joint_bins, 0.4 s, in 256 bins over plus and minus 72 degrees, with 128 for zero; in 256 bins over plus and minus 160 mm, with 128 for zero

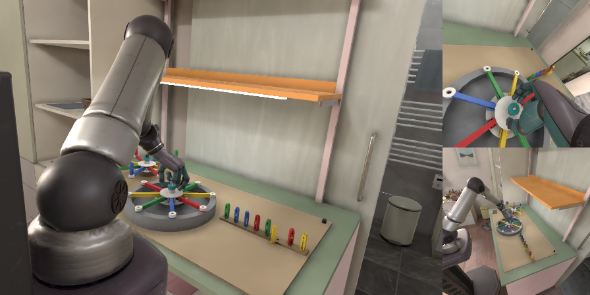R joints -23 48 19 86 123 -66 -45, 551 221 94, 6 6 -100, 45 -89 -3, 41, tips 15 19 125, 24 74 125, 6 75 125, -10 40 66, -21 39 60. Torso joints 726. Base. Camera -179 -339 483, 86 45 -26, 48 -87 8

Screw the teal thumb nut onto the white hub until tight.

139 116 124 155 71 181 110 109 128 128 128 128 128 128 128 128 128 128 128 128 128 128 128 128 128 128 128
